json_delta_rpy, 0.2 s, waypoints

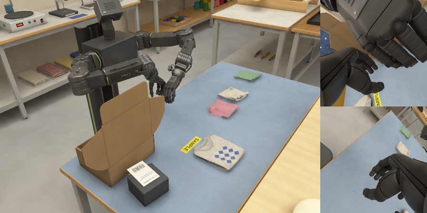R 444 -86 167, 0 -17 -98, -1 98 -17, 29, tips 13 19 104, 18 60 105, 3 60 105, -10 61 102, -24 61 92. L 539 -84 167, 15 -17 -98, 0 99 -17, 29, tips 12 -19 105, 18 -60 105, 4 -60 105, -10 -60 102, -23 -62 92. Base. Camera 1268 -981 882, -56 63 -55, 76 64 -4

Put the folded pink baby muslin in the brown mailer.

{"right": {"position": {"x": 1.1, "y": 5.5, "z": 0.0}, "rotation": {"roll": -0.3, "pitch": 0.1, "yaw": 0.0}, "thumb": {"thumb_x": 0.0, "thumb_y": 0.1, "thumb_z": 0.0}, "index": {"index_x": 0.0, "index_y": -0.1, "index_z": 0.0}, "middle": {"middle_x": 0.0, "middle_y": 0.3, "middle_z": 0.0}, "ring": {"ring_x": 0.0, "ring_y": 0.1, "ring_z": 0.0}, "little": {"little_x": 0.0, "little_y": 0.1, "little_z": 0.0}}, "left": {"position": {"x": 1.2, "y": 5.7, "z": -0.2}, "rotation": {"roll": -0.3, "pitch": 0.1, "yaw": 0.0}, "thumb": {"thumb_x": 0.0, "thumb_y": -0.1, "thumb_z": 0.0}, "index": {"index_x": 0.0, "index_y": -0.2, "index_z": -0.1}, "middle": {"middle_x": -0.4, "middle_y": -0.2, "middle_z": -0.2}, "ring": {"ring_x": 0.1, "ring_y": 0.7, "ring_z": -0.1}, "little": {"little_x": -0.3, "little_y": -0.2, "little_z": -0.4}}, "base": {"forward": 13.1, "left": 40.5, "turn_left": 0.0}}
